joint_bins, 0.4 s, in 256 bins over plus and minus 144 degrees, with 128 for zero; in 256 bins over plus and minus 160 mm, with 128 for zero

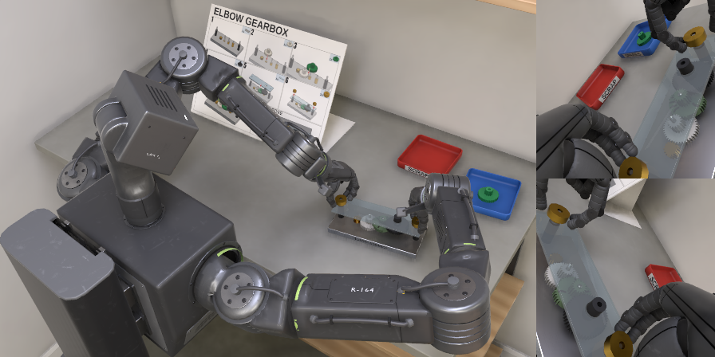R joints 117 66 -124 107 105 -43 -12, 515 -259 921, -1 -1 -100, 71 71 -2, 29, tips 13 19 105, 19 61 106, 4 61 106, -9 35 49, -18 34 44. L joints 114 6 -114 106 68 -61 95, 472 -90 922, 0 1 -100, -97 26 1, 28, tips 13 -19 105, 20 -59 105, 5 -59 105, -8 -35 50, -18 -34 45. Torso joints 642. Base. Camera -303 -671 1909, 51 52 -69, 66 -75 -8

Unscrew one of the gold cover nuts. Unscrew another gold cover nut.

124 124 133 137 97 109 189 90 127 128 128 128 128 128 129 127 127 128 129 130 128 128 130 122 135 131 122 151 145 67 88 128 128 128 128 127 129 129 127 128 128 130 131 129 129 130 128 128 128 128
